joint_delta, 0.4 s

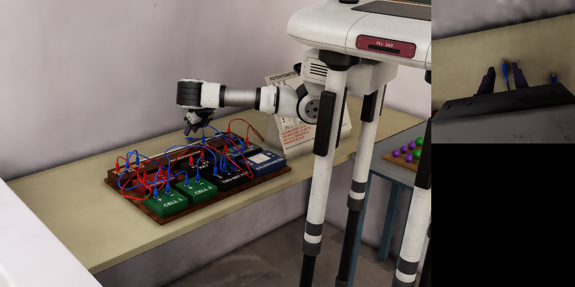R joints -36 92 109 105 127 57 -76, 825 -138 847, 54 -9 -84, -14 -99 2, 36. Torso joints 672. Base. Camera -393 1315 1676, 54 -72 -42, -79 -61 3

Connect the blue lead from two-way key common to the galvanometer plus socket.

R510479526482533482483491 B500500500
